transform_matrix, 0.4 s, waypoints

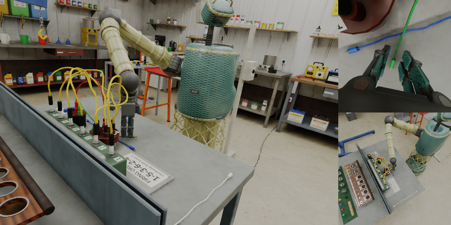R 740 -129 34, 0 0 -100, -77 -63 0, 31. Base. Camera 1484 376 467, -87 -36 -34, -42 90 11
matrix: 0.634 -0.774 -0.003 0.740 -0.774 -0.634 -0.001 -0.129 -0.001 0.003 -1.000 0.034; gripper: 0.031
base: 0.000 0.000 0.000

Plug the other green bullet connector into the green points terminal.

matrix: 0.634 -0.773 -0.002 0.740 -0.773 -0.634 -0.001 -0.130 -0.001 0.002 -1.000 0.013
